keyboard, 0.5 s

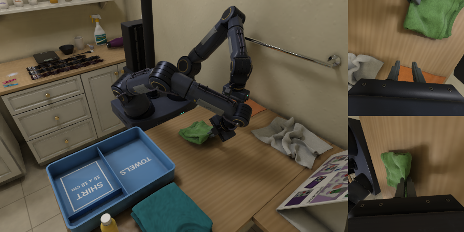R 165 673 747, -35 82 46, 49 57 -66, 5. L 273 620 854, 0 100 0, -73 0 69, 30. Base. Camera 733, 0 61 79, 100 0 0

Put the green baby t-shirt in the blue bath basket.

R> a15 r62 w11 k8 l6 x3
